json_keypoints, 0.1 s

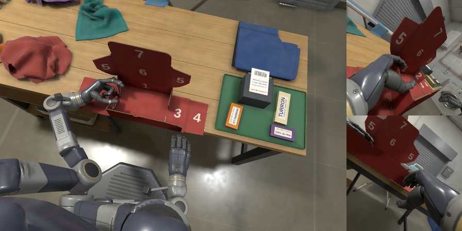R 324 -209 797, 65 12 -75, 75 9 66, 52, tips 14 14 124, 21 80 125, 4 80 125, -12 81 122, -27 83 109. L 457 56 854, -2 -99 -15, -98 5 -17, 52, tips 30 -18 124, 24 -85 125, 10 -85 125, -10 -41 64, -21 -40 58. Base. Camera 165 -201 1610, 33 3 -95, 23 -97 5
{"right": {"points": [246.7, -223.2, 887.9, 297.3, -211.7, 774.0, 351.0, -205.4, 821.0], "thumb": [14.4, 13.7, 124.0], "index": [21.2, 80.5, 125.0], "middle": [3.6, 80.1, 124.9], "ring": [-12.1, 80.9, 121.8], "little": [-27.2, 82.8, 109.1]}, "left": {"points": [459.9, 174.9, 871.2, 421.5, 58.1, 847.5, 492.3, 54.5, 859.5], "thumb": [29.5, -18.3, 123.9], "index": [23.8, -85.2, 125.3], "middle": [10.1, -85.2, 125.5], "ring": [-9.6, -40.8, 64.2], "little": [-21.4, -39.6, 58.1]}, "base": [0.0, 0.0, 0.000]}

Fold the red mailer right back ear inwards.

{"right": {"points": [248.4, -220.1, 878.7, 301.4, -212.5, 765.5, 354.2, -205.2, 813.4], "thumb": [14.5, 13.5, 124.1], "index": [21.2, 80.7, 125.0], "middle": [3.6, 79.8, 124.9], "ring": [-12.2, 80.8, 121.8], "little": [-27.3, 82.8, 109.1]}, "left": {"points": [459.5, 176.4, 860.0, 416.4, 59.7, 836.3, 496.4, 55.8, 848.9], "thumb": [15.3, -8.9, 124.1], "index": [23.7, -84.5, 125.3], "middle": [6.1, -85.5, 125.6], "ring": [-9.7, -40.9, 63.7], "little": [-21.5, -39.8, 58.2]}}
